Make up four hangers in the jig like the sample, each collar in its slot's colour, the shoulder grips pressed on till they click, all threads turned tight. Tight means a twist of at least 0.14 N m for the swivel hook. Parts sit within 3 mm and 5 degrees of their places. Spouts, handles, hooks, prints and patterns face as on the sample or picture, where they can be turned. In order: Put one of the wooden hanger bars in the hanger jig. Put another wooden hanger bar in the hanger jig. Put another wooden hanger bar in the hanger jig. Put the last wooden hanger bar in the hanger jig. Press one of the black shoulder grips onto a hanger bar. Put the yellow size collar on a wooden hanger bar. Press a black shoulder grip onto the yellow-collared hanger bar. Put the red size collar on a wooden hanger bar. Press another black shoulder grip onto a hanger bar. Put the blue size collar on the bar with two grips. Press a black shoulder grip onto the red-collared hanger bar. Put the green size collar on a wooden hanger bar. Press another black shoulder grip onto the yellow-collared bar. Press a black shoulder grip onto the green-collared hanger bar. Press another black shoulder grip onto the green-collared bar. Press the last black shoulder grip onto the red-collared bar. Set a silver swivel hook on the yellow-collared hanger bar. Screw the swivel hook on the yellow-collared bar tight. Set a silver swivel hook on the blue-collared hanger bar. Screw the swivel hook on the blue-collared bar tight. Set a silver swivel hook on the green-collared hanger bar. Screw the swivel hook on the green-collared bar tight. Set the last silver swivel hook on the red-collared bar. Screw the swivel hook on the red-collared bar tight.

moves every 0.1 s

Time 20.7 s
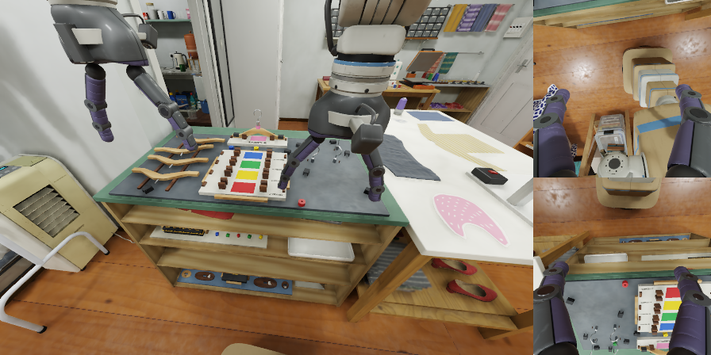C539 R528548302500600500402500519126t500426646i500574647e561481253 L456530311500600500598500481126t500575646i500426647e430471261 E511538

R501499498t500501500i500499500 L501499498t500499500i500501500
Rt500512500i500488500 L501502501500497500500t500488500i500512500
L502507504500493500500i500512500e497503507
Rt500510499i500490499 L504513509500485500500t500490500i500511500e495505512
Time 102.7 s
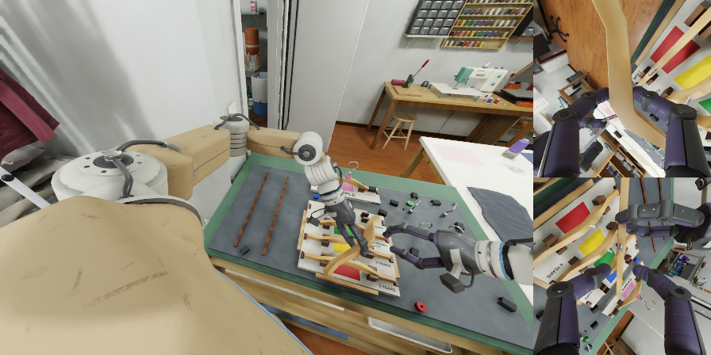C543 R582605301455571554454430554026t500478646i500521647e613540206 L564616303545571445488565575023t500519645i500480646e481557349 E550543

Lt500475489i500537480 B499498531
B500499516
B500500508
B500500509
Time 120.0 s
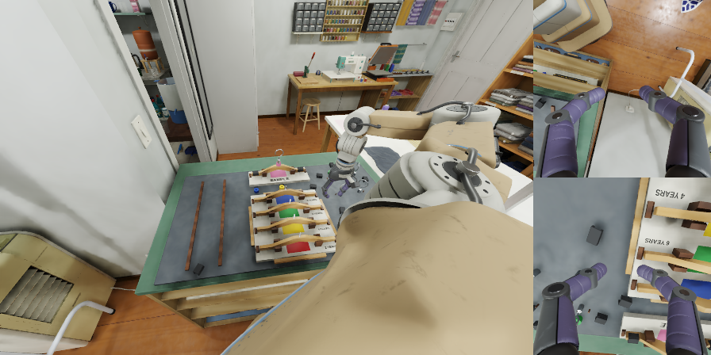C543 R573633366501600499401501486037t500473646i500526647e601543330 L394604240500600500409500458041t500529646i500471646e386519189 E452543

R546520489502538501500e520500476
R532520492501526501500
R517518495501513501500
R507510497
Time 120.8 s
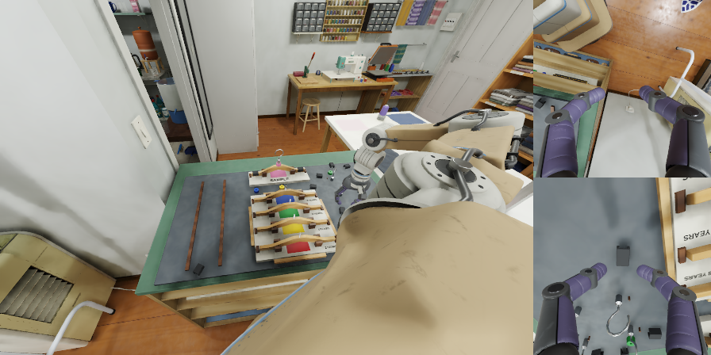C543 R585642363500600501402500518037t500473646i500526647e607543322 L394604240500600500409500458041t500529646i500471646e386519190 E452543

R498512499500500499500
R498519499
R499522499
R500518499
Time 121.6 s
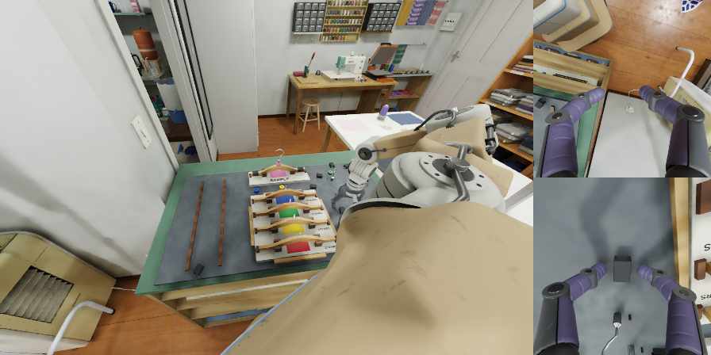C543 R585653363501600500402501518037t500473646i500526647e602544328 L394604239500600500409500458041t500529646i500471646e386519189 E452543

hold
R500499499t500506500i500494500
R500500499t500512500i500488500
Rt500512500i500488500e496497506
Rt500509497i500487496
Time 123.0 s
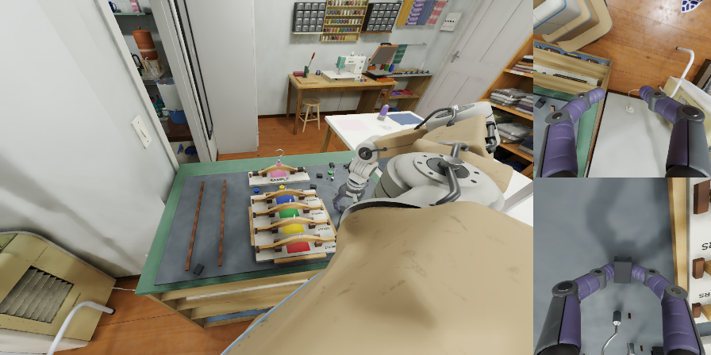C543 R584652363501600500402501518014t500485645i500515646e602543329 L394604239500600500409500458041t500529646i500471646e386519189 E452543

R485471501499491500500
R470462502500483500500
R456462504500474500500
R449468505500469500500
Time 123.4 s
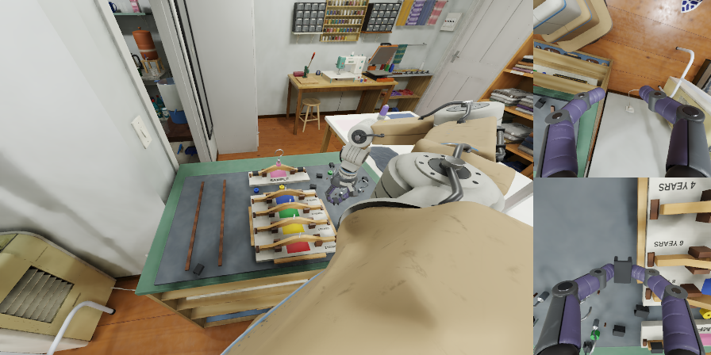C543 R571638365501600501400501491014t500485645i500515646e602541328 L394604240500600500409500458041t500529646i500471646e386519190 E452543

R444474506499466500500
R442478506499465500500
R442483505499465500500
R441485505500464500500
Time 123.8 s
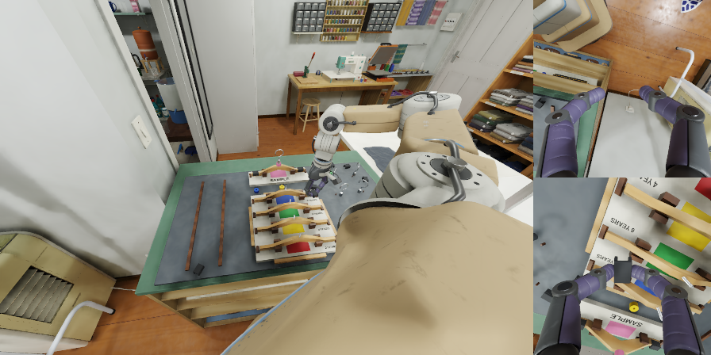C543 R548631368501600500417500444014t500485645i500515646e590541339 L394604239500600499409500458041t500529646i500471646e386519189 E452543

R442487506500465500500
R441489506500465500500
R440493505500465500500e445491522
R441496505500465501500e442487517 Le501500502
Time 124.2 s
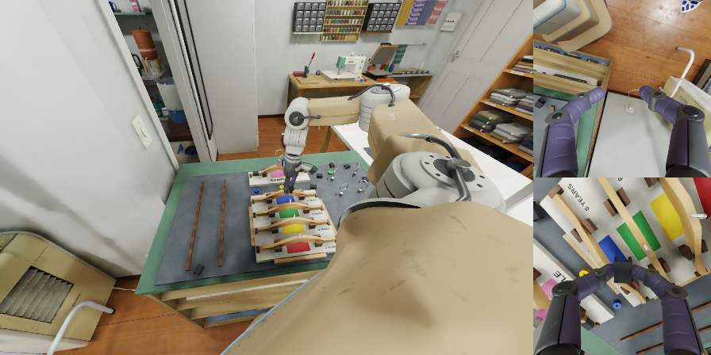C543 R523628370501600500456500410014t500485645i500515646e570539349 L394604239500600500409500458041t500529646i500471646e386519189 E452543

R441499507500464501500e439489512
R444505506500465500500
R446514504500468500500
R455522503501473501500
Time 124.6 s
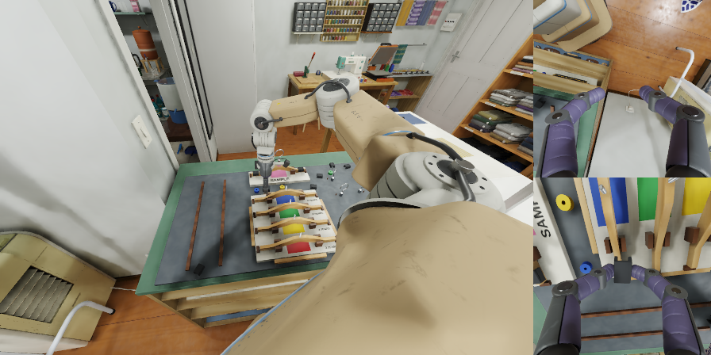C543 R500632373501600499502499400014t500485645i500515646e545537352 L394604239500600500409500458041t500529646i500471646e387518189 E452543

R471523502501482501500
R488519500501492501500
R498511499
hold
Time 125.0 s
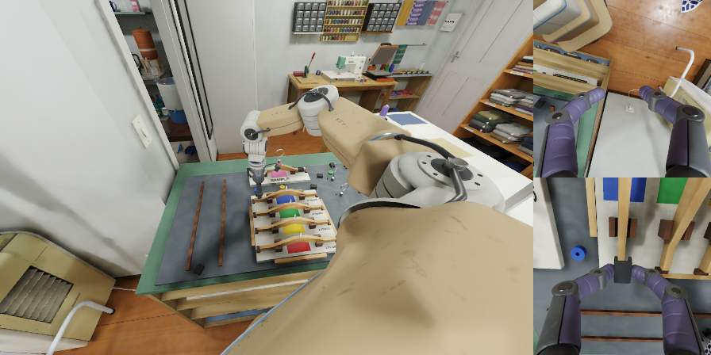C543 R495639374501600500514500401014t500485645i500515646e536542351 L394604239500600500409500458041t500529646i500471646e387518189 E452543

hold
R500498498500500500500
hold
hold
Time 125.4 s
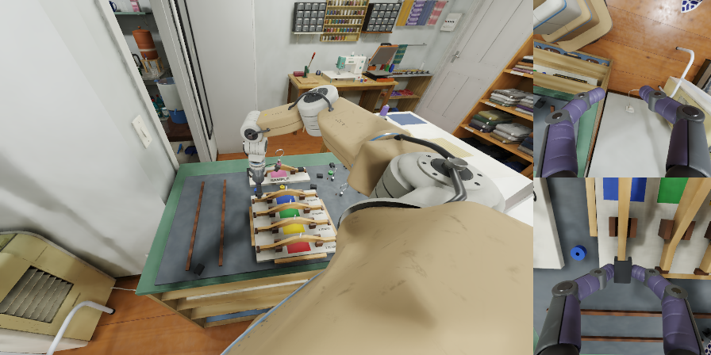C543 R495639374501600500514500401014t500485645i500515646e536542351 L394604239500600500409500458041t500529646i500471646e387518189 E452543

R502503500
R502509501500500501500
R501514500
R501516499
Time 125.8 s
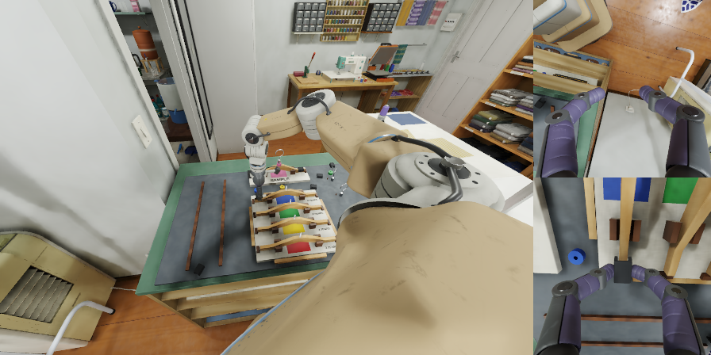C543 R495643375500600500514500401014t500485645i500515646e535544351 L394604239500600500409500458041t500529646i500471646e387518189 E452543

R501513498
R501507498500501500500
R500502498
hold
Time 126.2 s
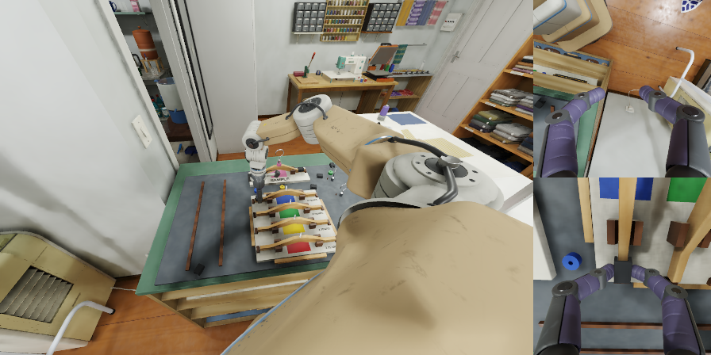C543 R495647375500600499513499401014t500485645i500515646e534547350 L394604239500600500409500458041t500529646i500471646e387518189 E452543

hold
hold
R501501499t500531482i500456470
R501505499
R501508498
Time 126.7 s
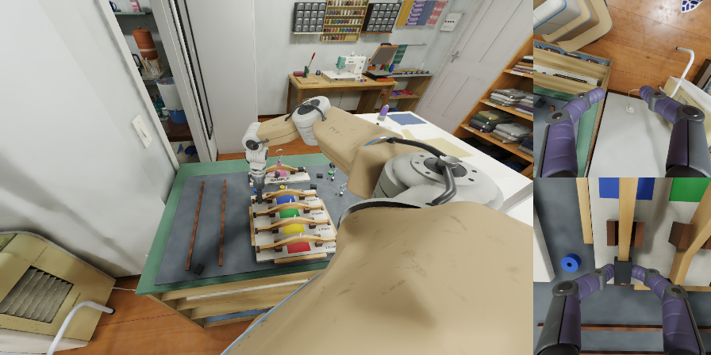C543 R495648375500600499513499401014t500485645i500516646e534548350 L394604239500600500409500458041t500529646i500471646e387518189 E452543

R501508498
R501510498
R501511498
R501511498
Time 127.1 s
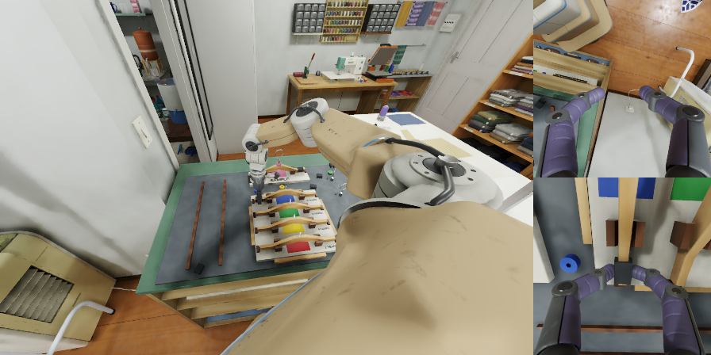C543 R494649376500600500513500401013t500486644i500516645e532549351 L394604240500600500409500458041t500529646i500471646e386518191 E452543

hold
hold
R502507498t500516493i500474489
R502503498t500499500i500499500
R502499498t500498500i500501500
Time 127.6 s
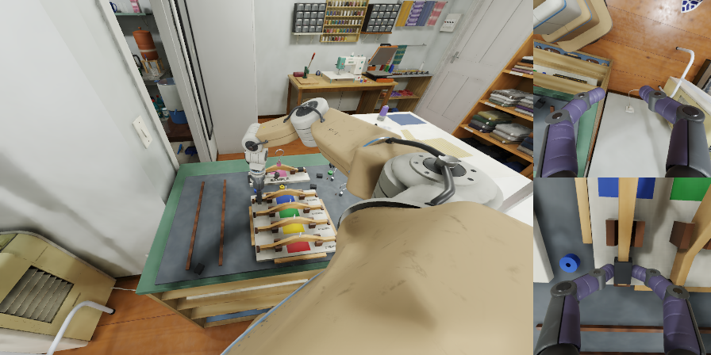C543 R494649375500600499513499401016t500484644i500517645e533549350 L394604240500600500409500458041t500529646i500471646e387518190 E452543

R502496498t500497500i500503500
R502495498t500493501i500507501
Rt500490501i500509501
Rt500493501i500506501
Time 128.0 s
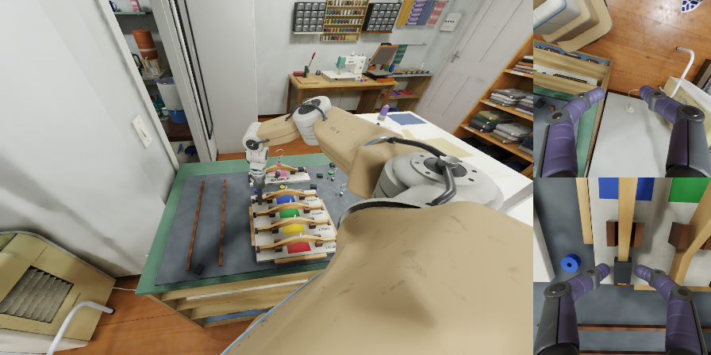C543 R495648374500600499513499401032t500475645i500524646e534548350 L394604239500600500409500458041t500529646i500471646e387518189 E452543

R500498498
R500497499t500498500i500502500
R500492499t500498500i500502500
R502483500501498500500
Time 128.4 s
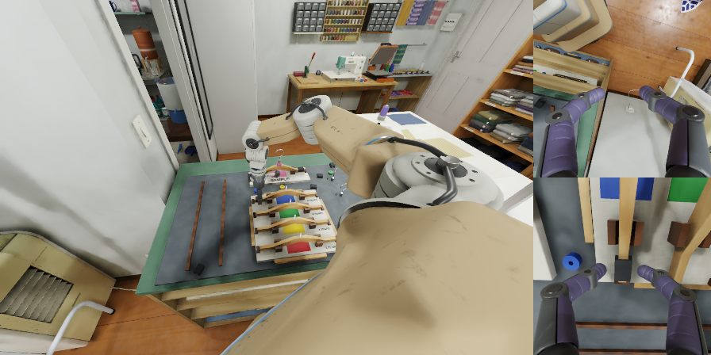C543 R495646375500600500513500401038t500472646i500527646e534547350 L394604239500600500409500458041t500529646i500471646e387518189 E452543

R511467505503488499500
R522455513506476497500
R532456520508467494500
R537465524509463492500
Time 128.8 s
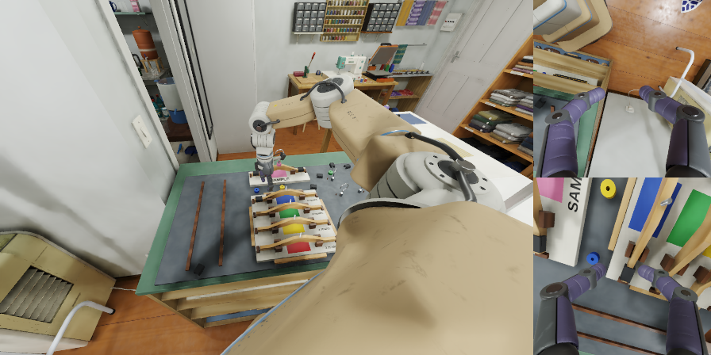C543 R504630381504600509547506412039t500472646i500527646e543537352 L394604239500600500409500458041t500529646i500471646e387518189 E452543

R540480526509461490500
R539498526509462488500e519499500
R532522522508465488500e509517501
R522538515506469489500e501529501 Le500501502
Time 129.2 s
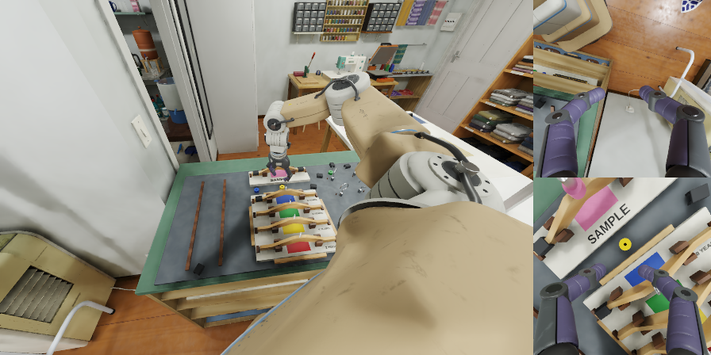C543 R519633392510597524586504448039t500472646i500527646e551535352 L394603239500600500409500458041t500529646i500471646e386518189 E452543

R512537508504480492500e495529500
R505526502503489495500
R501512499
R500503498
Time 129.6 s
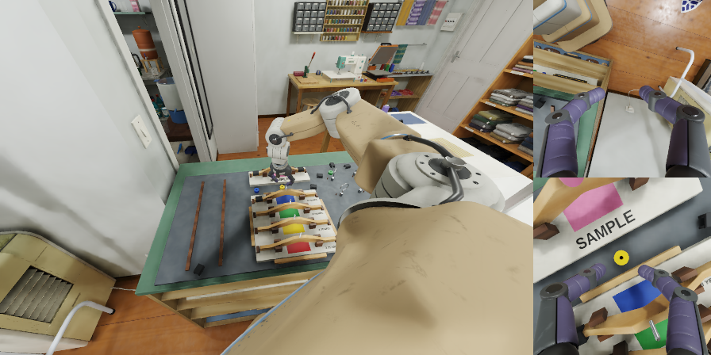C543 R521643394512595528592499462039t500472646i500527646e550544352 L394604239500600500409500458041t500529646i500471646e387518189 E452543

hold
hold
R500505500500499501500
R501511501
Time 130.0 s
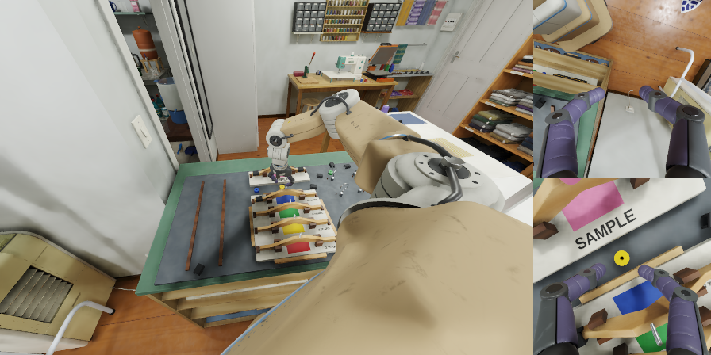C543 R521645394511595528593500462039t500472646i500527646e550544352 L394604239500600500409500458041t500529646i500471646e386518189 E452543

R502518503
R502520504
R502516504
R501510502
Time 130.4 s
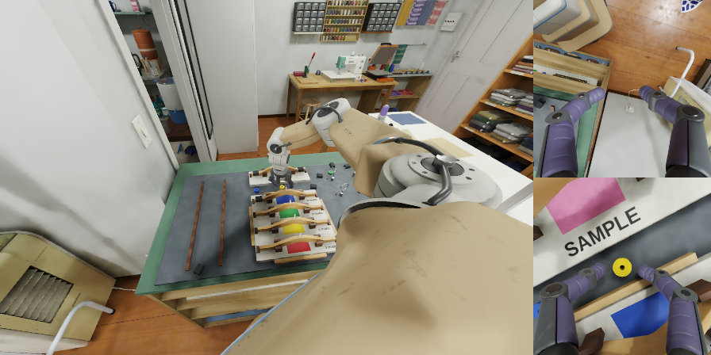C543 R522653397512595528593500462039t500472646i500527646e547549351 L394604239500600500409500458041t500529646i500471646e387518189 E452543

R501503500
hold
hold
hold
R500499499t500505500i500495500
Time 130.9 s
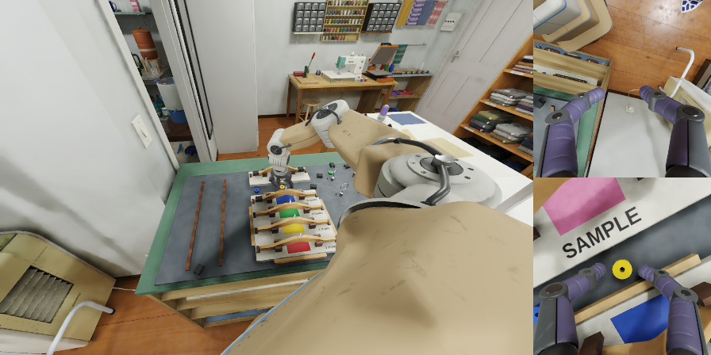C543 R522654397511595528593500462038t500472646i500527646e547550351 L394604239500600500409500458041t500529646i500471646e386518189 E452543

R500500499t500511500i500489500
Rt500511500i500489500
Rt500502500i500498500
Rt500504499i500491498
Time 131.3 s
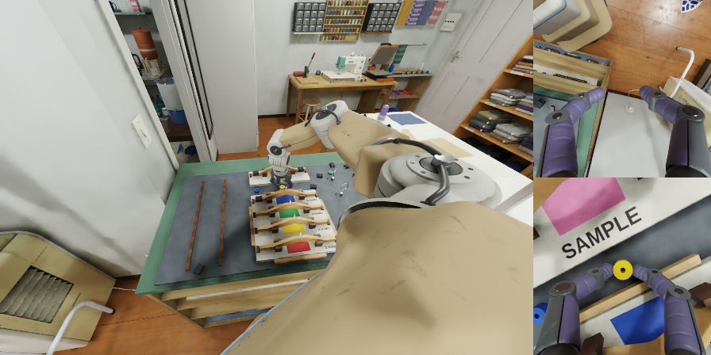C543 R522654397511595528593500462022t500481646i500520647e546551351 L394604239500600500409500458041t500529646i500471646e386518189 E452543

Rt500509496i500484494
Rt500515495i500477491
Rt500511496i500483493
Rt500506498i500491497
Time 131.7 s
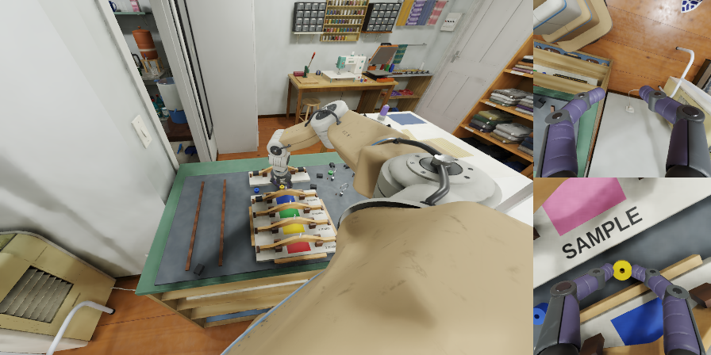C543 R522654397511595528593500462017t500483645i500517646e546551351 L394604239500600500409500458041t500529646i500471646e386518189 E452543

Rt500505498
hold
Rt500506498i500491497
R501497498
R501491498
R501482498
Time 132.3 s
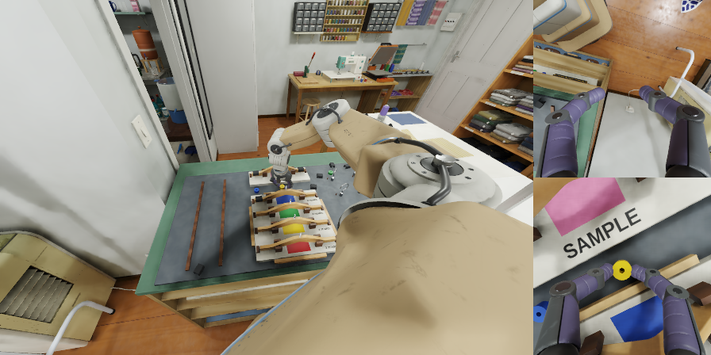C543 R522652397511595529593500463018t500482645i500517646e547550351 L394604239500600500409500458041t500529646i500471646e387518189 E452543

R500465495500503500500
R501451489500506500500
R501445480500508500500t500507498i500490497
R502447470499510500500t500509497i500488496
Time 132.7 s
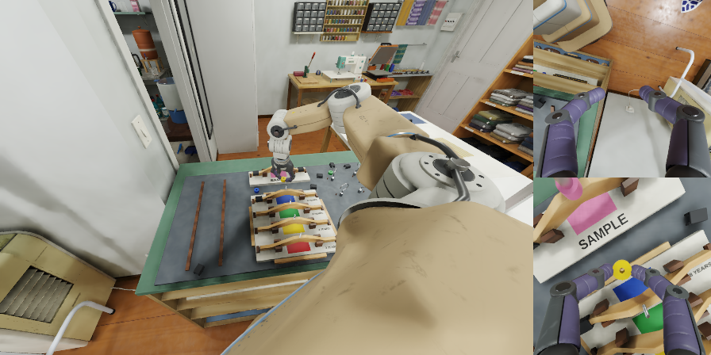C543 R522633391513595528589501455017t500483645i500517646e554541352 L394604239500600499409500458041t500529646i500471646e386518189 E452543

R503455460499512500500t500510496i500485494e509475498
R503463453499513499500t500512495i500483493e503472498
R503472447499514499500t500513495i500481492e495472498
R504479442499514499500t500514494i500478490e491474498
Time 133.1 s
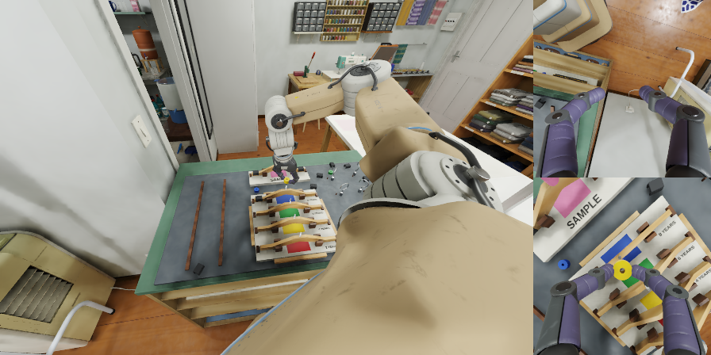C543 R523620372517595525580502440016t500484645i500517646e557530351 L394603239500600500409500458041t500529646i500471646e386518189 E452543

R505486441499514499500e485477498
R507492439499515499500t500515494e477480497
R507499441499515498500e473487499
R507505445499513498500e470496500
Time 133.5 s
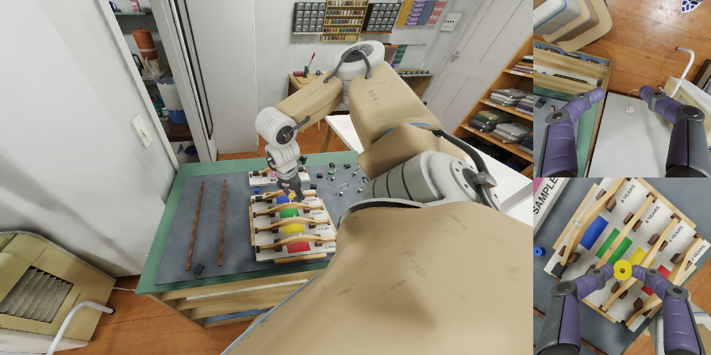C543 R525618349522595521567501425016t500484645i500516646e551522350 L394604239500600500409500458041t500529646i500471646e386518190 E452543

R506509460499509499500
R505510475499505500500
R503506488t500512495i500481492 L501499499
Rt500507497i500488496
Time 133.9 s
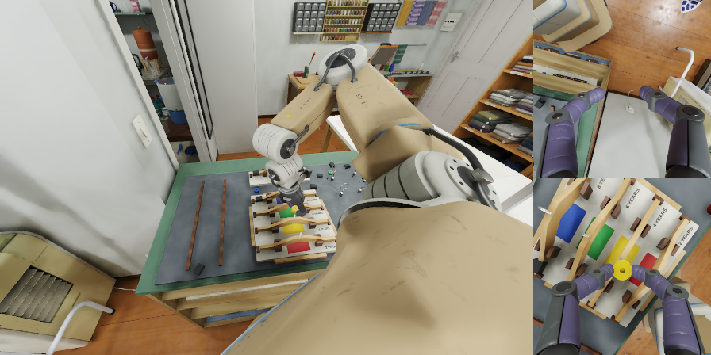C543 R527621340524595520562501421016t500484645i500517646e544524351 L394604239500600500409500458041t500529646i500471646e387518190 E452543

R501499498t500506498i500490497
hold
Ri500490497
hold
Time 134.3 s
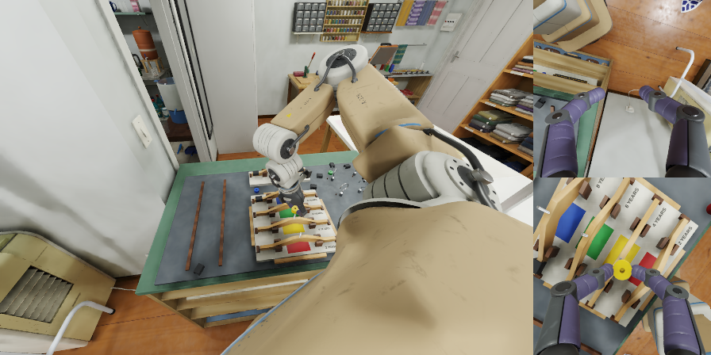C543 R527621340524595519562500421017t500483645i500517646e544524351 L394604239500600500409500458041t500529646i500471646e386518190 E452543

R500501499
R501505500500500499500
R502510502
R503515503
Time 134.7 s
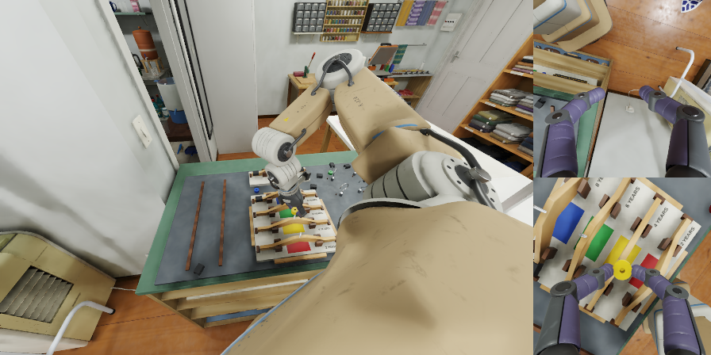C543 R527625341525595519562500421017t500483645i500517646e543525351 L394604239500600500409500458041t500529646i500471646e387518190 E452543

R504516502
R503514501500500500500
R502510500
R501506499
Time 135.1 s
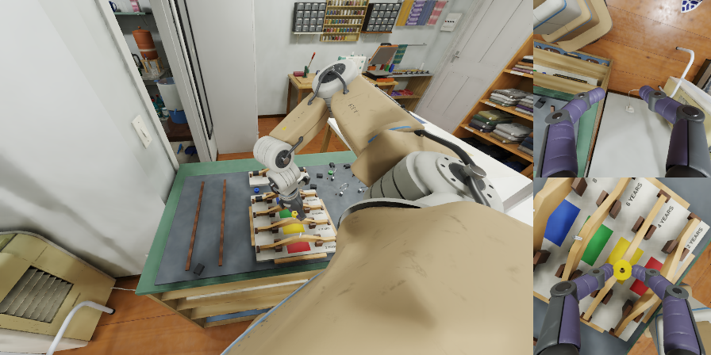C543 R528631342525595519562499421017t500483645i500517646e543530352 L394604239500600500409500458041t500529646i500471646e386518189 E452543

R501503498
hold
R500499499
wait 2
R501504499
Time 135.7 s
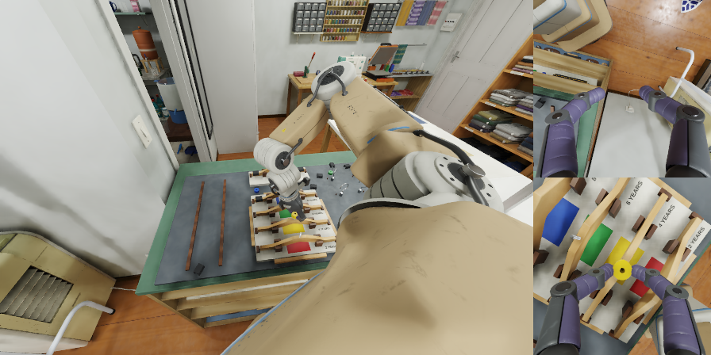C543 R528631342525595519562499421017t500483645i500517646e543531352 L394604239500600500409500458041t500529646i500471646e387518189 E452543

R501509499
R501510499
R500508499
hold
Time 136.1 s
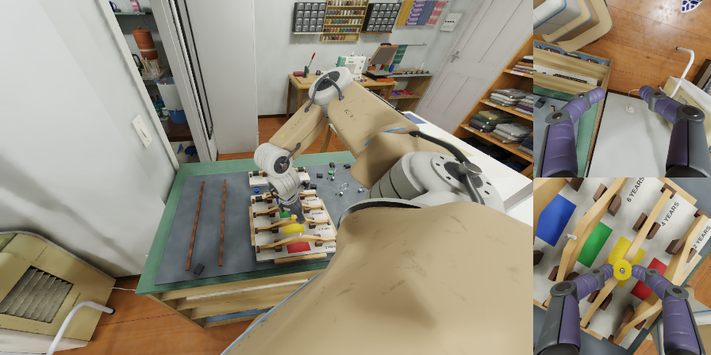C543 R528635342525595519562499421017t500483645i500517646e542534352 L394604239500600500409500458041t500529646i500471646e387518189 E452543

hold
R501499498t500507498i500489496
Ri500490497
Rt500505498i500492497
Rt500502499i500497499
Rt500499500i500501500
Rt500497500i500503500
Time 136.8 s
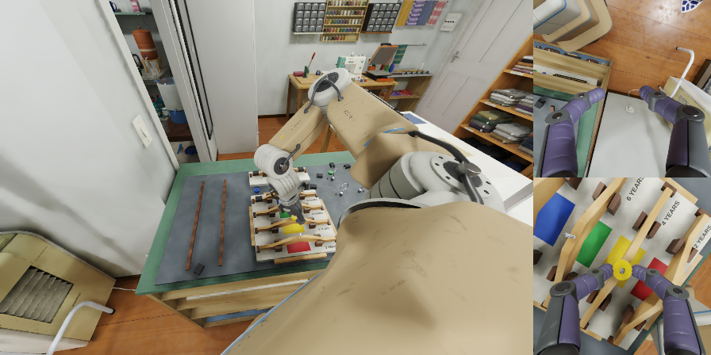C543 R528636342525595519562499421019t500482645i500518646e542534352 L394604239500600500409500458041t500529646i500471646e387518190 E452543

Rt500495500i500505500
Rt500493500i500507500
Rt500496500i500505500
hold
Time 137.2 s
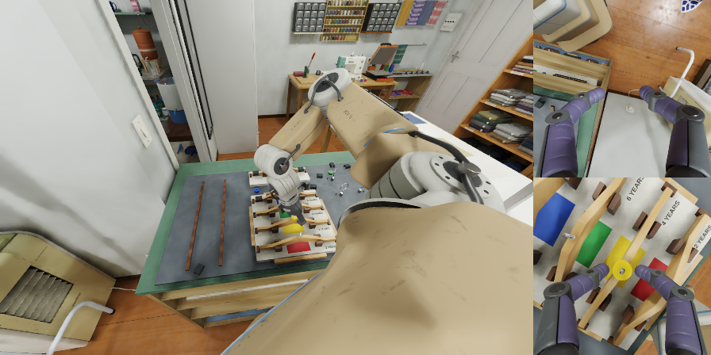C543 R528636342525595519562499421032t500475646i500524646e542534352 L394604239500600500409500458041t500529646i500471646e387518189 E452543

hold
hold
R498492498t500498500i500502500
R499484497500501501500
R513477499498504509500i500501500
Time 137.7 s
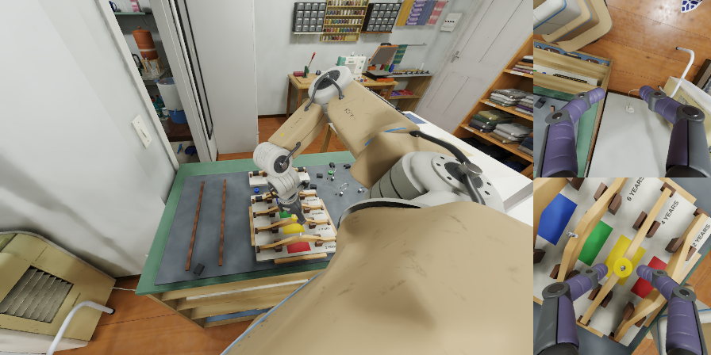C543 R528633341524595519561500421035t500474646i500526646e542532352 L394604239500600500409500458041t500529646i500471646e387518189 E452543

R529475503497507516500e597491492
R541483506499509518500e614509476
R543493508500511515500e606532460
R542500508500512513500e592549445
